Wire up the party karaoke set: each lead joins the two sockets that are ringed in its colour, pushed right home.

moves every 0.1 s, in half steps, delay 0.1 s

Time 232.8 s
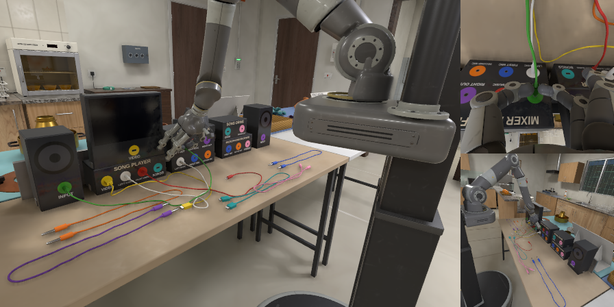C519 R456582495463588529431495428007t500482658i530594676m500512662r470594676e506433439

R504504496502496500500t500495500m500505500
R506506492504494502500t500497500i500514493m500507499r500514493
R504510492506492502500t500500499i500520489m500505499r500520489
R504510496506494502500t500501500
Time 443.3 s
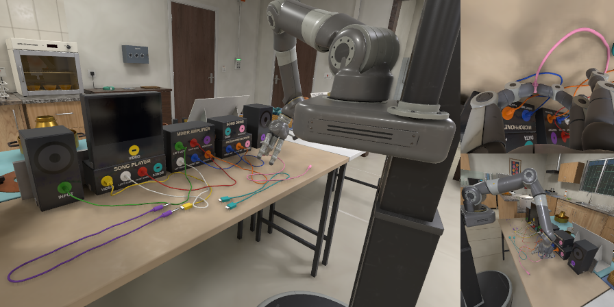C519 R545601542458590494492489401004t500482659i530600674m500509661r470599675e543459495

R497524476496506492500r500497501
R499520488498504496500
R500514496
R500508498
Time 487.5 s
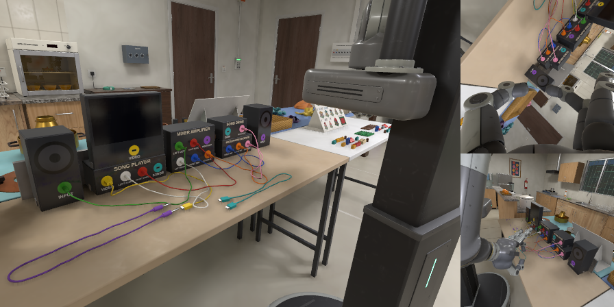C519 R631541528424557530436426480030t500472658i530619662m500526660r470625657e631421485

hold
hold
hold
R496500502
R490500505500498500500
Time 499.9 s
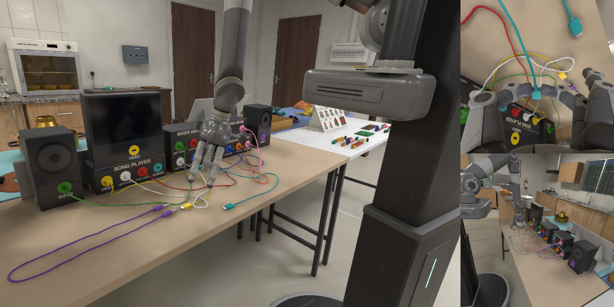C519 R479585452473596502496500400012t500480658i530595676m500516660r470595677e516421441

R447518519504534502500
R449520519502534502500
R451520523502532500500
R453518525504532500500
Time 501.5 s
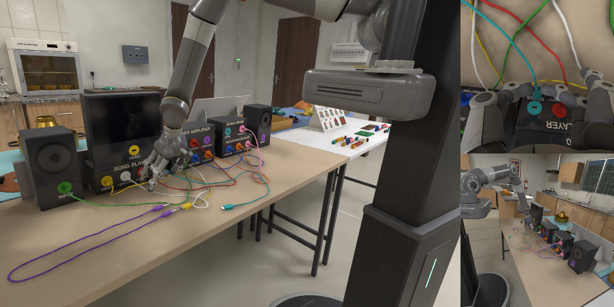C519 R445600471483596523431505427012t500481659i530590678m500516661r470590678e500448432

Rt500513493i500503499r500503499
hold
Ri500504498r500504499
hold
hold
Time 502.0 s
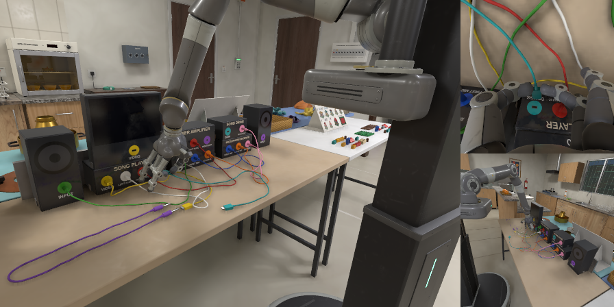C519 R445600472483596523431505427012t500481659i530592677m500515661r470593677e500448433

R498500506
R495500510502502500500
R489500515
R485498517502500500500
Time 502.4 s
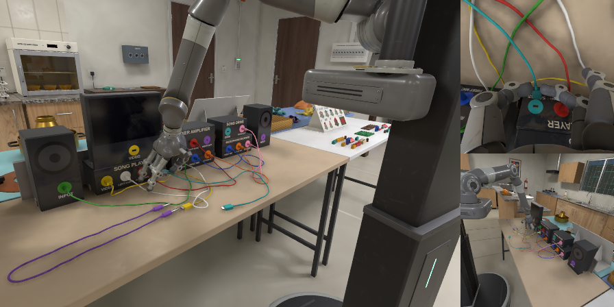C519 R444600473483596523431505428012t500481659i530593676m500515661r470594677e500449433

R485498521504500500500
R487498521504502500500
R489500515
R493500510
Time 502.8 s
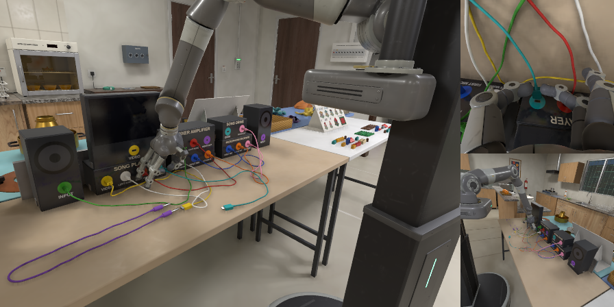C519 R441600477484595525431507428012t500481659i530594676m500515661r470594677e500451434

R494500506
R494498504
hold
R498500502
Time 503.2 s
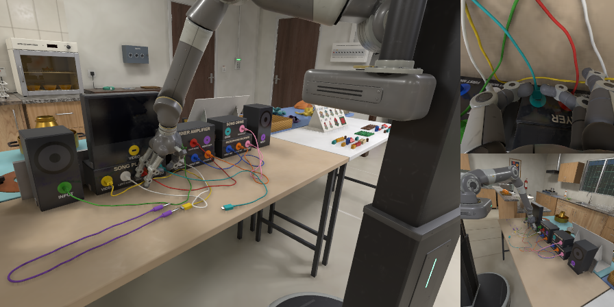C519 R439600479484595526430507429012t500481659i530594676m500515661r470594677e500452435

R498500504502500504500
R498502504
R496498504498500498500t500515491i500501500m500477486r500501499
R496496504496500494500t500517489m500474483
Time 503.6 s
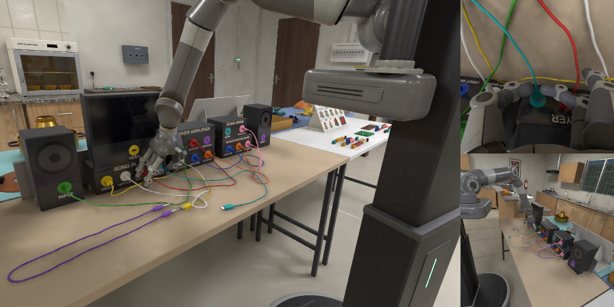C519 R439600479482595526430507428012t500481659i530594676m500516661r470594677e499453434

R496498504500500498500t500519487m500471480
R496500504504500504500t500521486m500468477
R496500504504500506500t500523484m500465474
Rt500524483m500464473
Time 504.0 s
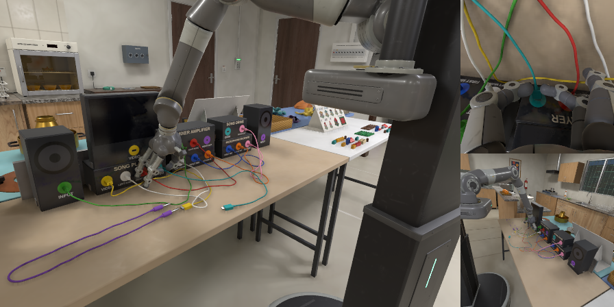C519 R439600479483595526431507428012t500481660i530595676m500515661r470595676e499453435

hold
hold
hold
R496496502
R496496502498500498500
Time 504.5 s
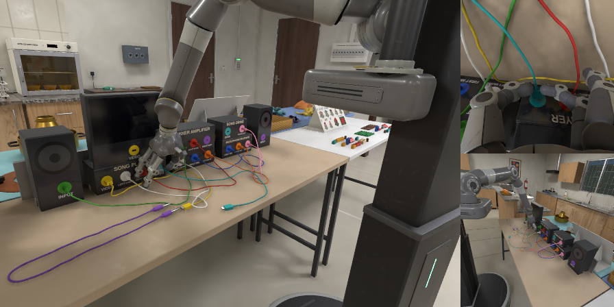C519 R439600479482595527431507428012t500481660i530595676m500515661r470595676e499453434

hold
R496498504
hold
hold
R494498506
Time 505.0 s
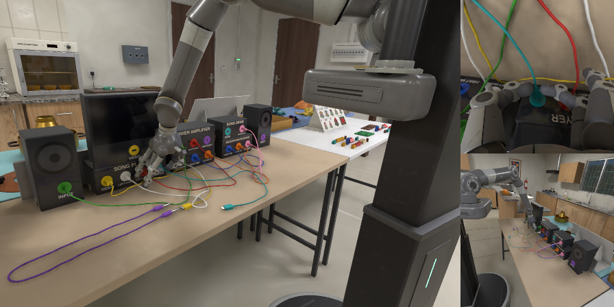C519 R439600479483595526431507428012t500481660i530595676m500515661r470595676e500453435

R492498506500496500500
R490498505500494500500
R488498503500494500500
R488498503500494500500
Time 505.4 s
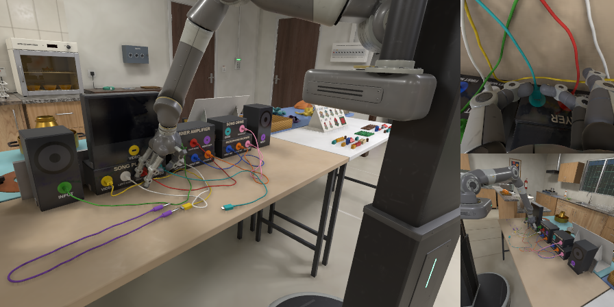C519 R439600479483595525433507427012t500480660i530595676m500515661r470595676e500453436

R486496501500494502500
R484496501500494502500
R484498503500494502500
hold
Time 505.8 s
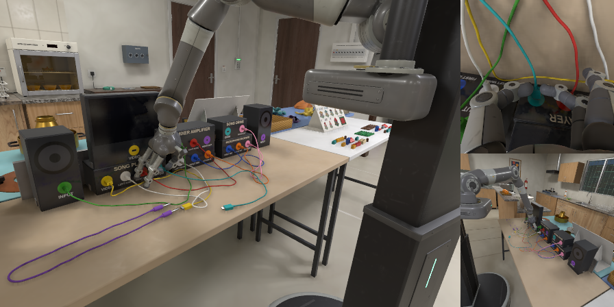C519 R439600479482595525435507424011t500480660i530595676m500515661r470595676e500453437

hold
R486498501
hold
hold
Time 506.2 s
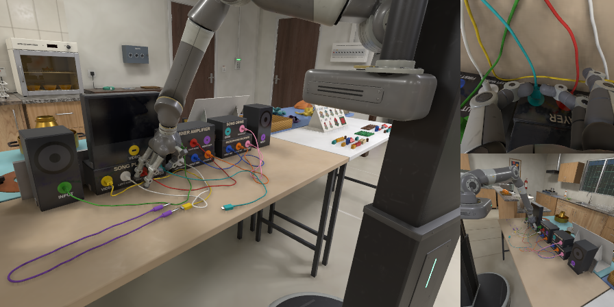C519 R438600479482595525435507424011t500480660i530595676m500515661r470595676e500453437

hold
hold
hold
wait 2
R484498503500496500500
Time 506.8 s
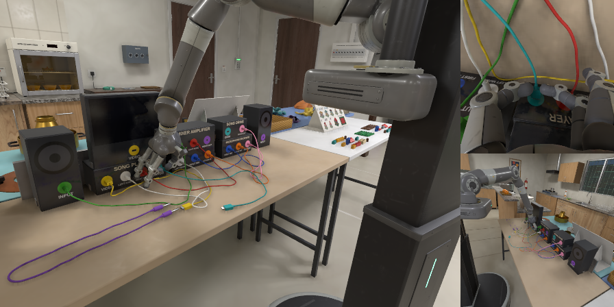C519 R438600479482595525435507424011t500480660i530595676m500515661r470595676e500453437

R482498503
R480498503500496500500
R478500505
R476498505500494502500
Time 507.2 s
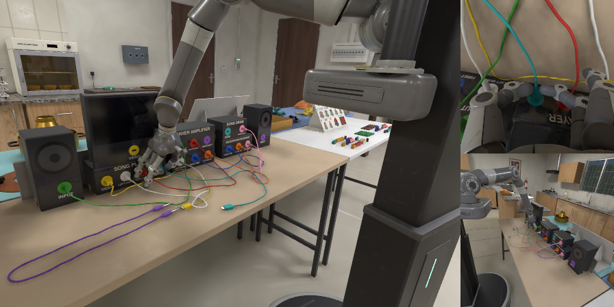C519 R438600479482595524436508424011t500480660i530595676m500515661r470595676e500453438

R474496507
R472496508500494502500
R470498508500494502500
R471496510500494502500
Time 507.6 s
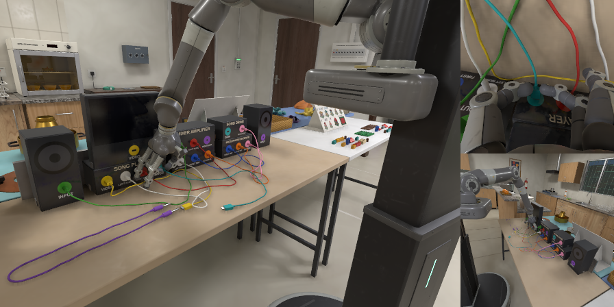C519 R438600479482595524437507423011t500480660i530595676m500515661r470595676e500453438

hold
R474496507
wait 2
R480498505t500523485i500503499m500468476r500503499
R488498505500496500500t500512491i500514493m500482487r500513493
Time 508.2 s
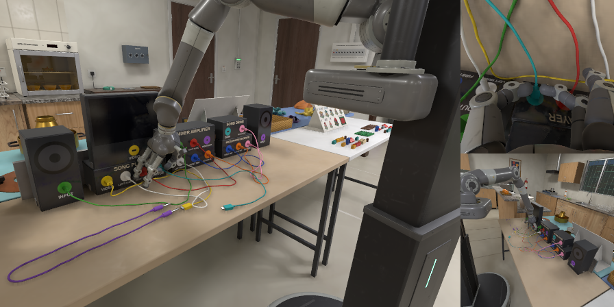C519 R437600480482595524437507423011t500480660i530595676m500515661r470595676e500453439

R494500502500498500500t500499498i500521487m500502497r500521488
R498500502502500500500t500494500i500522486m500509499r500525483
R500500502t500494500i500516488m500510500r500518487
R500500498t500494500i500510492r500513490
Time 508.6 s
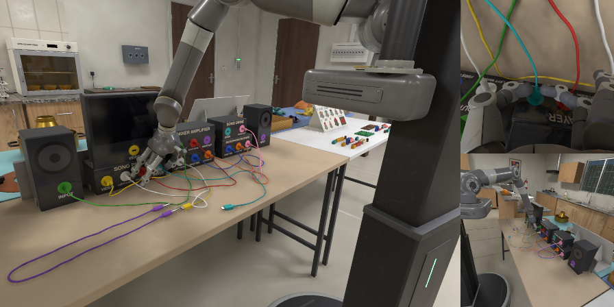C519 R437600480482595524436507423015t500479658i530615665m500517659r470613666e500453438

R503498490t500498499m500503500r500510492
R505498484498500506500
R501500486497504518500i500504496m500499500r500509492
R497504490498508530500r500511490
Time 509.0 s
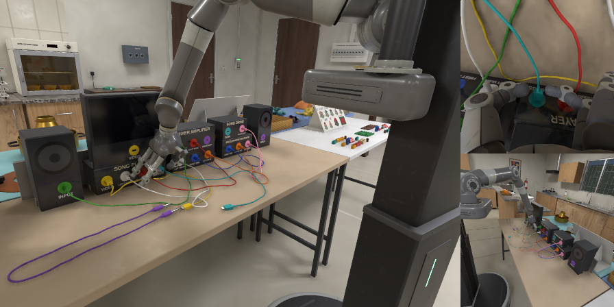C519 R439601479481595525435507424027t500474658i530622659m500524660r470615665e500452437

R494504494498510532500r500513489
R496506494498508528500i500505496r500513488
R500504500499504516500i500506494r500502498
Ri500505495r500498502
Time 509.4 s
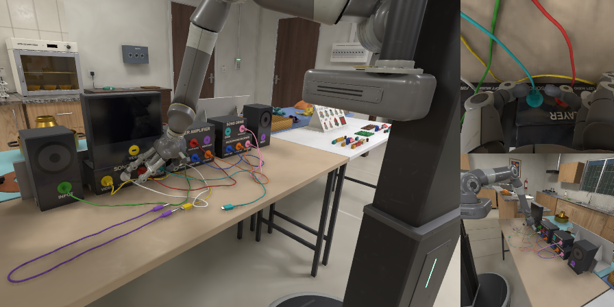C519 R438602478463590525430492429026t500474658i530622660m500523660r470627654e499452434

Rr500496504
hold
hold
R500500502
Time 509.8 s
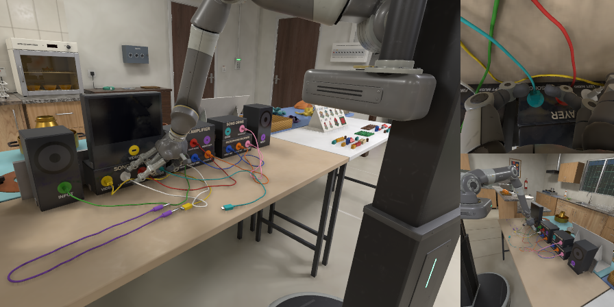C519 R438602478462589526430490429026t500474658i530625656m500523660r470625656e499452433

R500500504t500504500i500501499m500496500
Rt500505500i500500501m500495500
R500500500500500502500m500495500
Rt500504500m500495500
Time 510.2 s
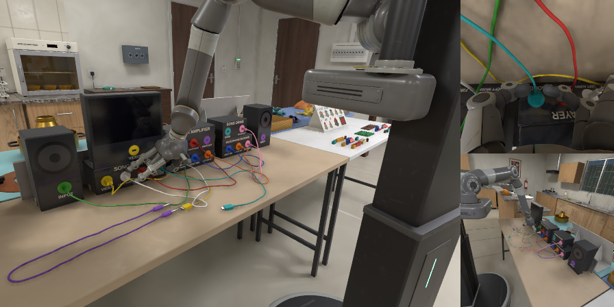C519 R438602479462589525430490429021t500477658i530626656m500521660r470625657e499452434

R500500500m500496500
Rt500503500
Rt500499500
Rt500503498i500499500m500494497r500497503
Rt500502500i500501499m500499500r500501500
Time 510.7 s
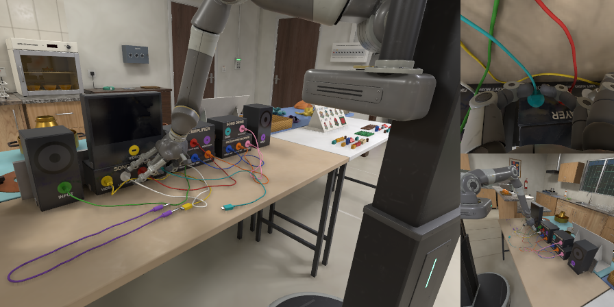C519 R438602479461588526431490429012t500480658i530624658m500515660r470625657e499452434

R498498502t500503499i500501499m500496498r500498501
R494498504t500501501i500504496m500503502r500501499
R492498504i500506495r500502498
R492498506t500501501i500507493
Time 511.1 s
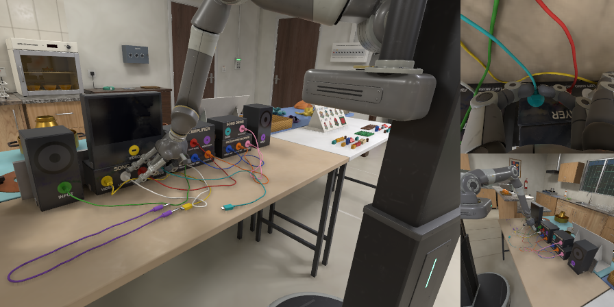C519 R437602479461588525430490429007t500482657i530621660m500512659r470621660e499452434

R491498511i500508492m500502501
R489496513m500502501
R487494513
R483496513i500506493m500502502
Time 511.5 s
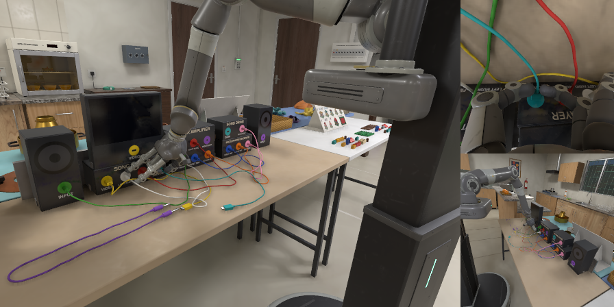C519 R437602479461589525430490429008t500483658i530623658m500515659r470623659e499453435

R481494515i500506493
R481492519i500506492
R479490523i500506492m500502503
R477490525i500506491
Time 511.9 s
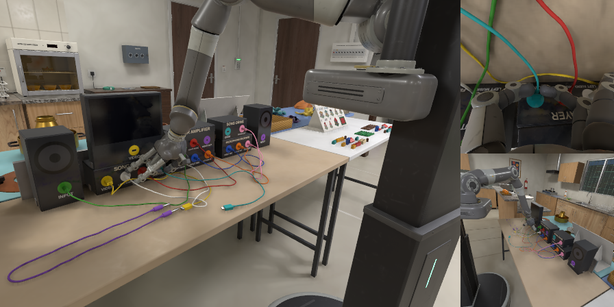C519 R437602479462589525430490429008t500483658i530624658m500515659r470623659e499453435

R477490525i500507490m500502504
Rt500499500i500508489
R478492527i500509488
R478496527i500510487m500503505
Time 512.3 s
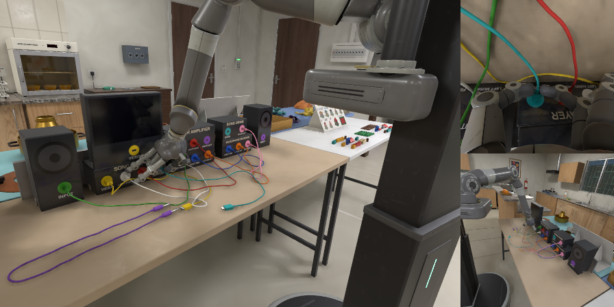C519 R437602479462589525430490429008t500483658i530624657m500515659r470623659e500453435

R477494525i500510486
Ri500510486
R477492525i500509487m500504506
Rt500501500i500508488
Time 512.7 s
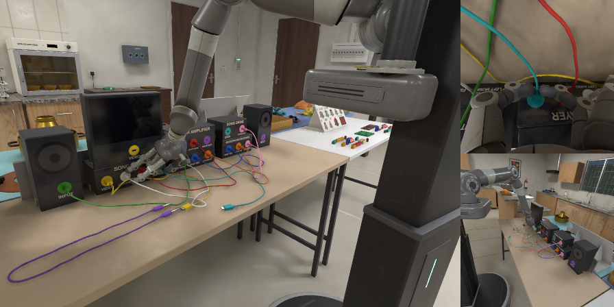C519 R437602479462589525430490429009t500482658i530629652m500514658r470623659e499453435

R477492525i500507489
Ri500507489m500505507
Ri500506490
Rt500496500i500506490m500511507
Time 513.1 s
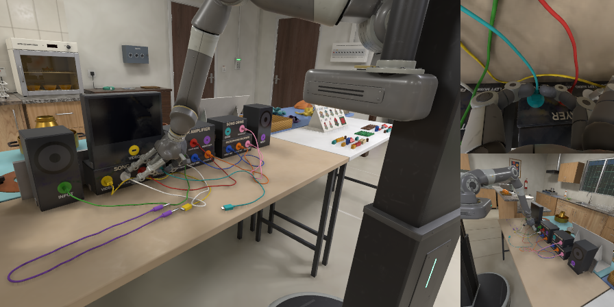C519 R437602479462589525430490429008t500482658i530632650m500514659r470623659e499453435

R481494521t500490501i500505491m500517507
R485496515500500502500t500489501i500505491m500519507
R486498509t500494500i500505492m500519506
R488498503t500499499i500504492m500518506
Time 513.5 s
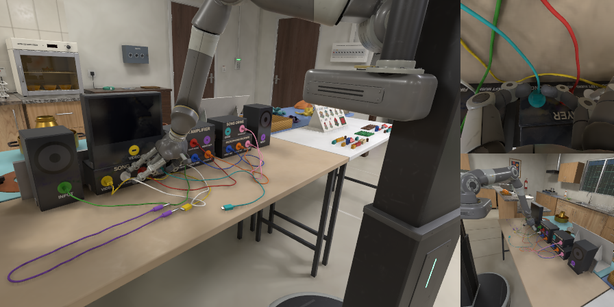C519 R438602480462589526431491429019t500475659i530632649m500518659r470623659e500453435

R498502496i500504493m500507501
R510502491i500502494m500494497r500502498
R507500490500502498500i500502495m500491496
R506500492i500503494m500493497
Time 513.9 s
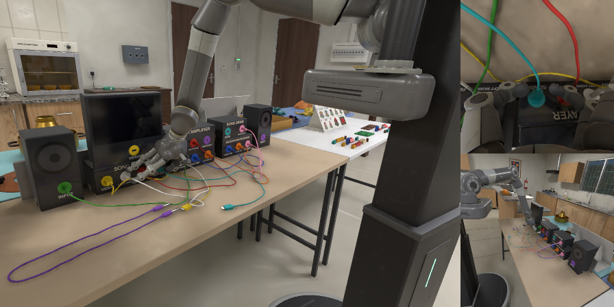C519 R437602479461588525431490429034t500474657i530632649m500531663r470623658e499453435

Ri500503493m500496498
Ri500504493r500503497
Ri500504493
Ri500504492
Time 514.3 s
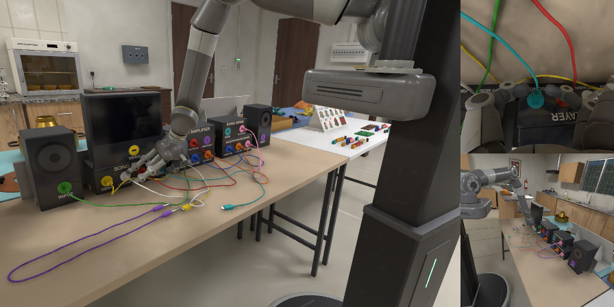C519 R438602478462589526430491429027t500474658i530631651m500524660r470623659e499453433

Ri500504492
Ri500505492
Ri500505492
Ri500505492
Ri500505492
R498498500498498502500i500505492
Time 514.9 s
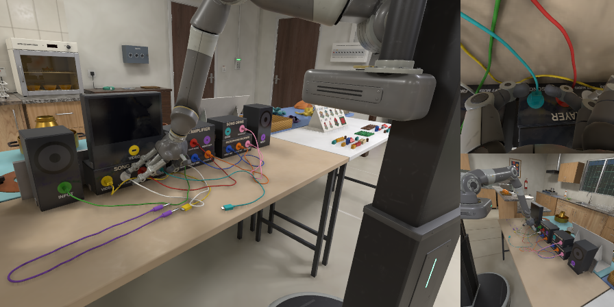C519 R438602478462589526430491429026t500474658i530631651m500524660r470622659e499453433

R496498500t500504500i500500499m500496500r500502498
R496498500t500505500i500496504m500495500
Ri500495505m500495500
Rt500503500m500495500
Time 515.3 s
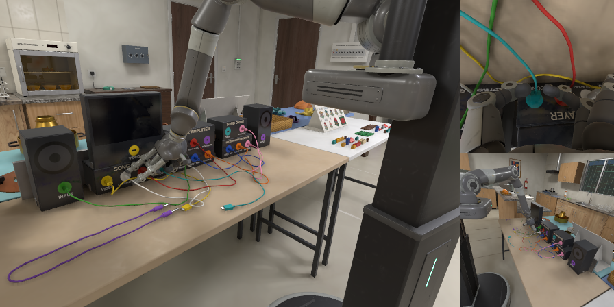C519 R437602478461589525431490428019t500478658i530626656m500520660r470622660e499453434

Rt500503500m500496500
Rt500503500m500497500
Rt500499500i500502498m500499500
Rt500503498i500501499m500494497r500502498
Rt500502500i500502498m500499500r500503497
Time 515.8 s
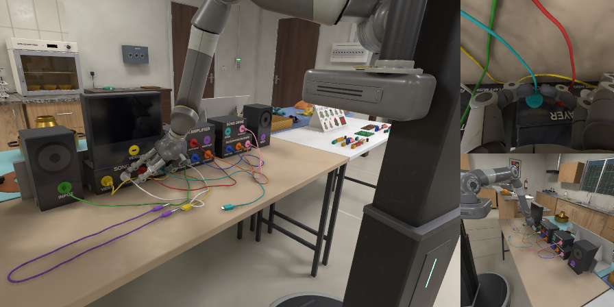C519 R437602478461589525431490428012t500480658i530622659m500516660r470621660e500452434

R498500502t500503499i500502498m500495498r500502498
R496500504t500501501i500503497m500502502r500504496
R496498506i500505496m500502501r500505496
R494496508
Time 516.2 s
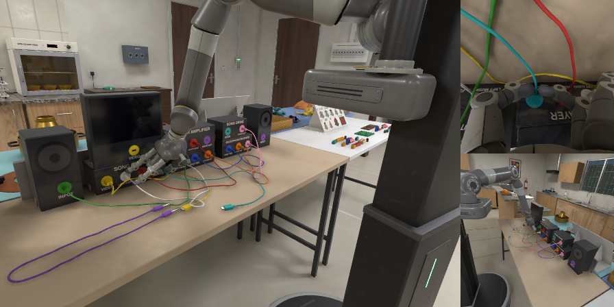C519 R437602478461589525431490429006t500482657i530621661m500512659r470620661e500453435

R493496510i500504497
R491494513i500502498m500502501
R489492515
R487492517t500500501
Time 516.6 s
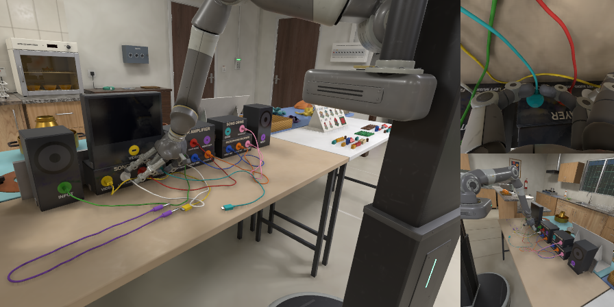C519 R437602479461589525431490429008t500483657i530624657m500514659r470625657e500453436

R485492521i500503497
R483492523i500504496
R481490525m500501502
R480490527i500503497
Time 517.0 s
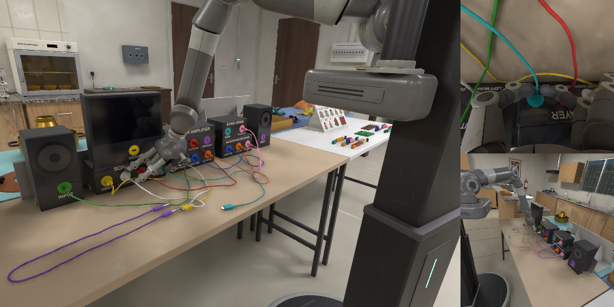C519 R437602479462589524431490428009t500483658i530623659m500515659r470625657e500453436

Rt500499501m500501503
hold
hold
hold
R483492521t500489501m500511503
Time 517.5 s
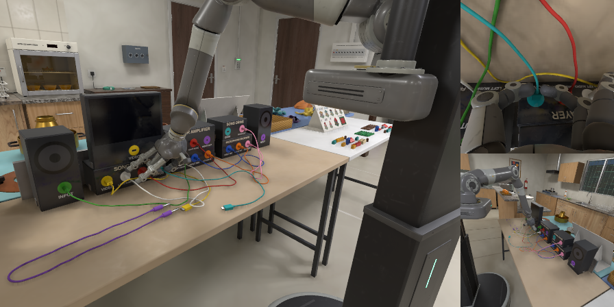C519 R437602479462589524431490428009t500483658i530622659m500515659r470625657e500453437

R487494517500502502500t500488501m500512503
R489494511t500491500m500513504
R490494503498500500500t500498499m500512504
R492496496m500511505
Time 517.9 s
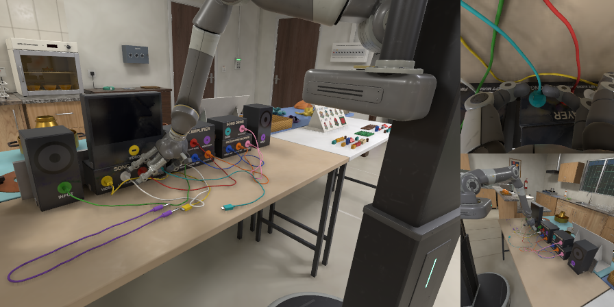C519 R438602480462589524431490428024t500473659i530622659m500520658r470625657e500452437

R506504492m500502501
R509502489500500500500i500504496m500496498
R506498492m500494497
hold
